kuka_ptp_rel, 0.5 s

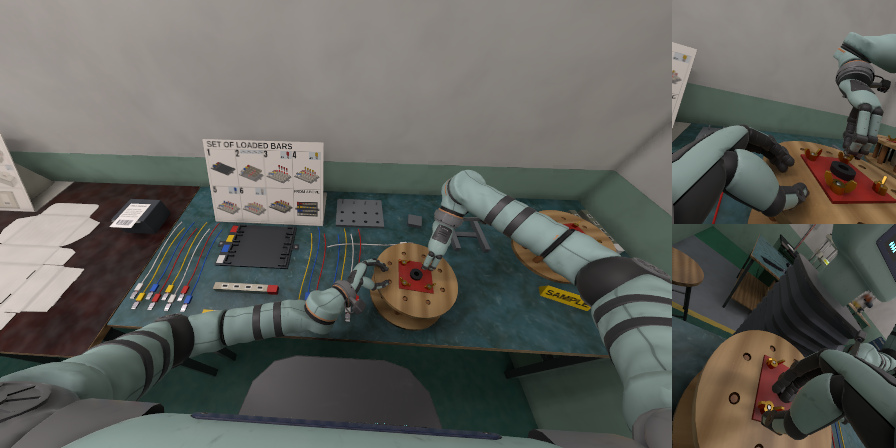R joints 49 48 -51 81 146 -126 -66, 402 -231 141, 0 0 -100, -85 52 0, 20, tips 13 23 105, 20 56 105, 5 56 105. L joints 27 23 -71 102 -25 -40 147, 363 -109 117, 13 -89 -44, -98 -6 -18, 23, tips 16 -25 103, 20 -60 105, 8 -61 105. Torso joints 385. Base. Head 3 49. Camera 76 5 663, 65 3 -76, 5 -100 0

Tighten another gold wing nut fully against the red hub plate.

R: PTP_REL {A1 -0.98, A2 -1.33, A3 0.06, A4 -1.55, A5 -1.82, A6 0.07, A7 -1.98}
R: GRIP(20.6)
L: GRIP(28.1)
